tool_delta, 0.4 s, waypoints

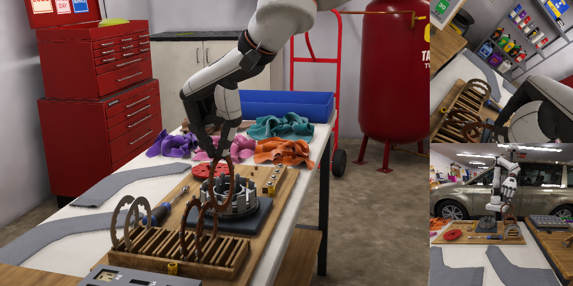R -7 275 825, 5 99 16, -88 -3 47, 0, tips 21 58 176, 23 76 178, 9 64 89, -15 61 79, -31 59 72. Base. Camera 506, -1 30 95, 100 4 0

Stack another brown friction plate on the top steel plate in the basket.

R426541513542532541500t502518494i503483494m500499500r500500500l501500500 B500500500
